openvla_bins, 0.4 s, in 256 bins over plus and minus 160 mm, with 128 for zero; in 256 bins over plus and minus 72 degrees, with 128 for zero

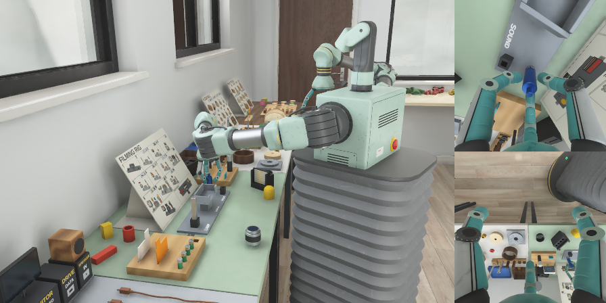R 421 -189 1743, 2 95 30, -68 23 -70, 142, tips 0 -82 147, 71 41 147, -71 41 147. L -75 113 1628, 4 95 30, -71 24 -66, 30, tips 0 23 147, 20 -12 147, -20 -11 147. Base. Camera 670, -2 -95 -30

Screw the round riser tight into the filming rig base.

128 128 128 128 128 128 255 128 128 128 128 128 128 128 128 128 128 128 128 128 127 128 14 128 123 128 123 131 128 128 128 128 128 128 128
